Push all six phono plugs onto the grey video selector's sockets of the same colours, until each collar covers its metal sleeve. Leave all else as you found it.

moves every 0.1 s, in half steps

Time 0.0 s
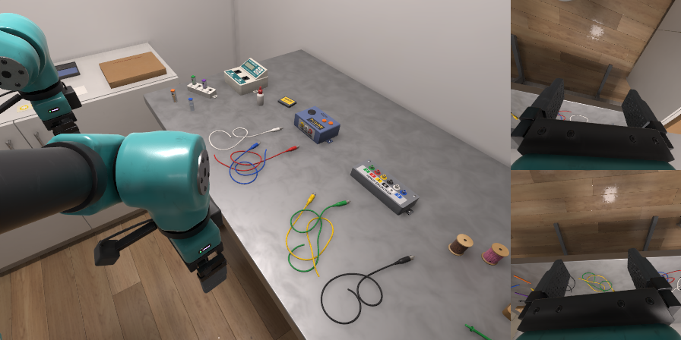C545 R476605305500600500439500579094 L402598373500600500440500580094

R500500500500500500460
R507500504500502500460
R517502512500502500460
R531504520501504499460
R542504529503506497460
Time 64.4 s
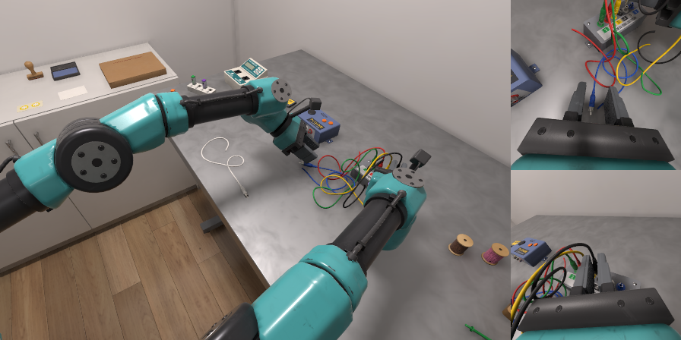C545 R585619367550516585587500450010 L540630390573564478471500404032

R503508506
R501510504
R501508501
R501508501
R500510500
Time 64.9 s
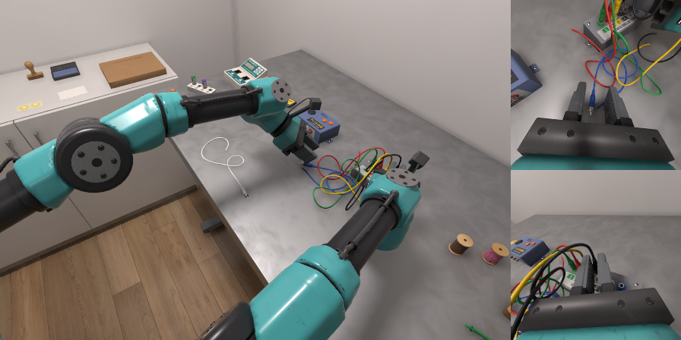C545 R586621368550516585586500450010 L540630390573564478471500404032

R500510500
R500508500
R500508500
hold
hold
hold
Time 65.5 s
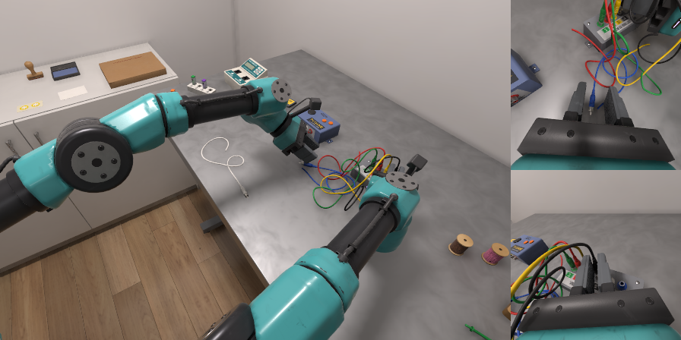C545 R586623368550516585586500450010 L540630390573564478471500404032

R500506500
R500514500
R500518500
R500522497497500500500
R500526497
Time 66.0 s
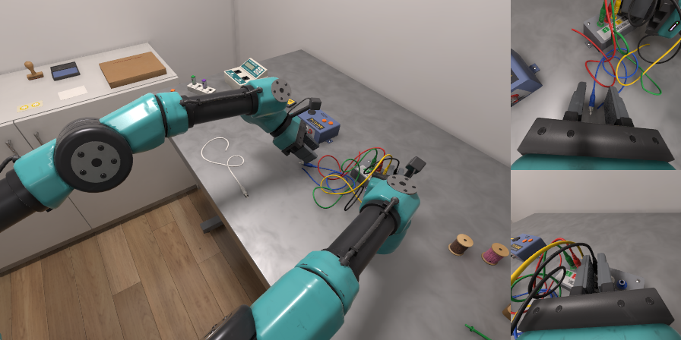C545 R586625368550515585586500450010 L540630390573564478472500404032

R499528499
R499526499496500504500
R499524499
R499526499
R499526499496502501500
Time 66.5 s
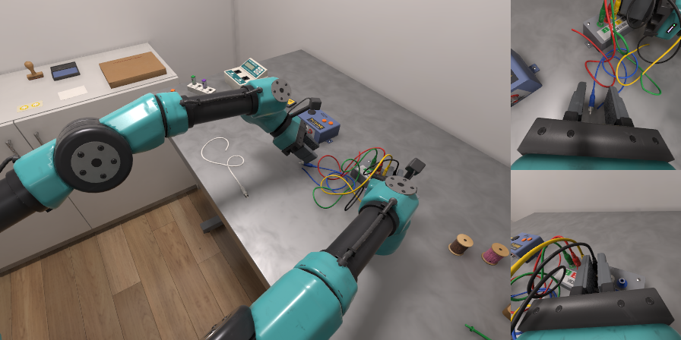C545 R586626368549516586587500450010 L540630390573564478471500404032

hold
hold
R499510499499500501500
R500498500
R500496500
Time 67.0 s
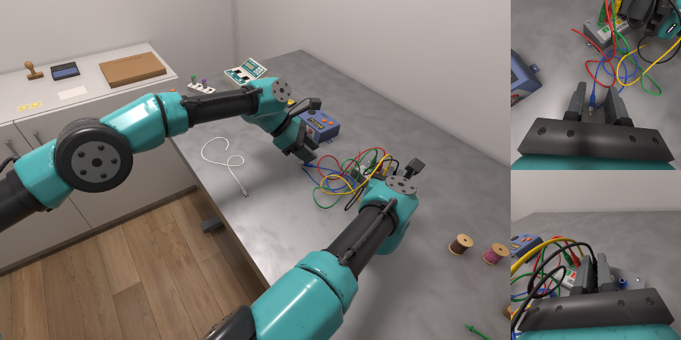C545 R586626368550516585586500449010 L540630390573564478471500404032

hold
hold
R500500500
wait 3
R500500500500500500510
hold
hold
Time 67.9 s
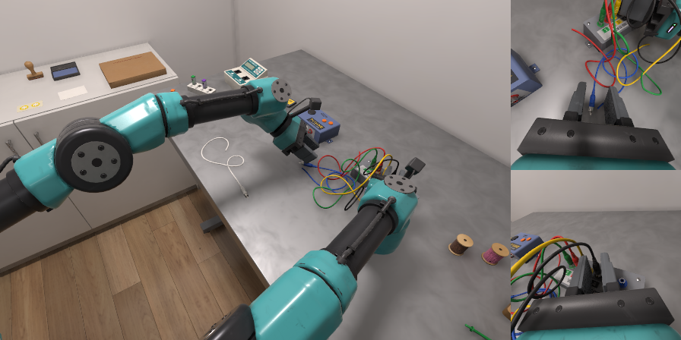C545 R586626368550516585586500449020 L540630390573564478471500404032

hold
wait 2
L503508500500500500485
L504518499
L504526499
L503528500
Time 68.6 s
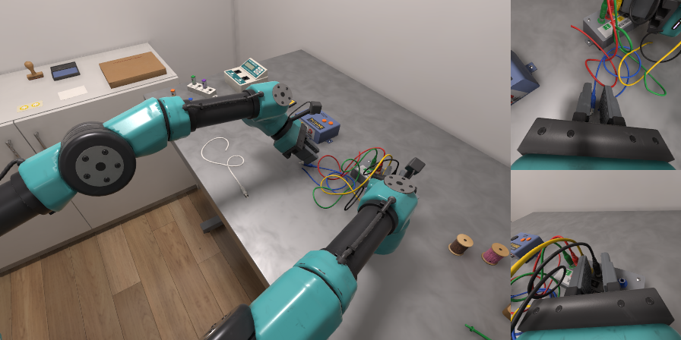C545 R586626368550516585586500449020 L541633390573564478471500404017

L503528500
L501522501
L500514500
L500510500
hold
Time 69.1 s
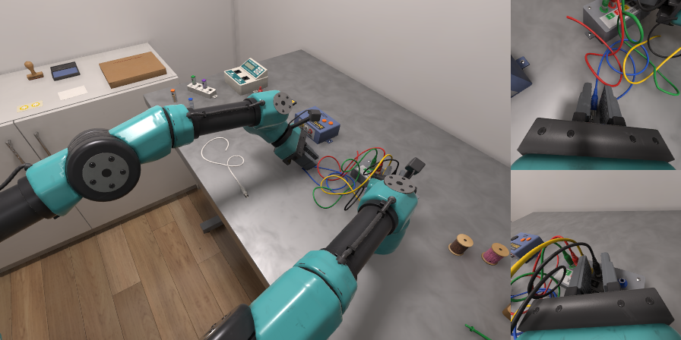C545 R586626368550516585586500449020 L541638390573564478471500404017

hold
L500502500500500500483
hold
hold
hold
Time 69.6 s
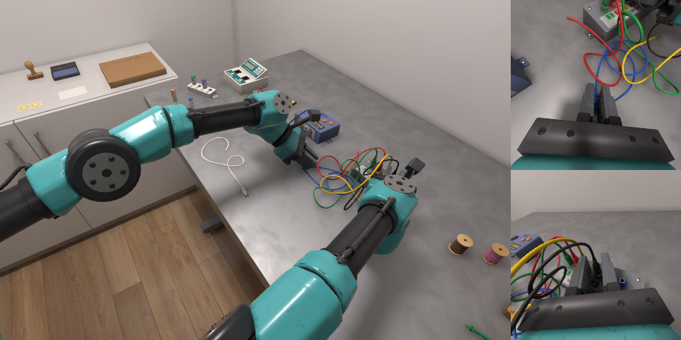C545 R586626368550516585586500449020 L541638390573564478471500404010

hold
hold
L497500500
L493494501497496500500
L490488501493490496500
L487480501490486493500
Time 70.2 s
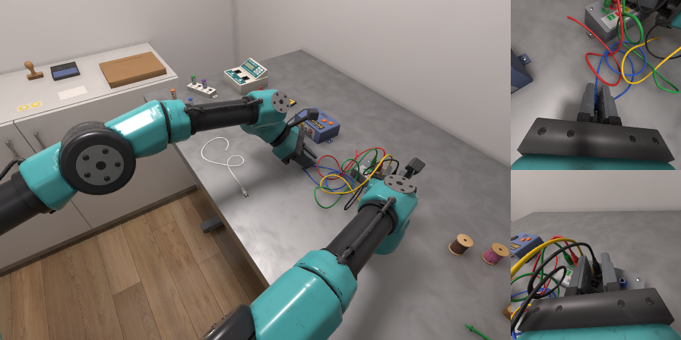C545 R586626368550516585586500449020 L540637390575563479475498403009

L480478500489480491500
L476476498487474490500
L473474495486468491500
L472476491486466491500
L470480487489466491500
